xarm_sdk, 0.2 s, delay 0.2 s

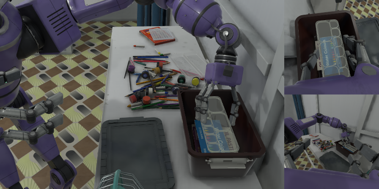R 494 -69 364, -7 100 -7, 98 6 -17, 128. L 686 359 128, 27 -49 -83, -72 -68 16, 85. Camera 960 -269 693, -55 59 -59, 73 68 0
right.set_servo_cartesian([493.5, -68.7, 364.4, -112.7, -79.6, 26.5])
right.set_gripper_position(850)
left.set_servo_cartesian([686.3, 358.6, 127.9, 169.0, -32.4, -40.8])
left.set_gripper_position(563)

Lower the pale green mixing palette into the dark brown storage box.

right.set_servo_cartesian([493.3, -68.6, 364.5, -112.8, -79.6, 26.5])
left.set_servo_cartesian([685.1, 358.4, 77.4, 173.3, -32.7, -42.7])
left.set_gripper_position(537)
